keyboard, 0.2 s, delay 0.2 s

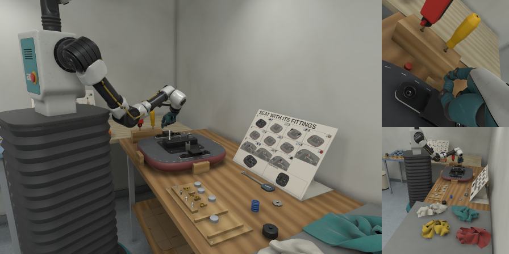R -124 383 1369, 1 100 0, -47 0 89, 0, tips 33 78 95, 29 110 121, 5 40 64, -10 38 59, -22 37 55. Base. Camera 473, 0 26 97, 100 -2 0

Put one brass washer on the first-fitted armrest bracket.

> d20 r5 s42
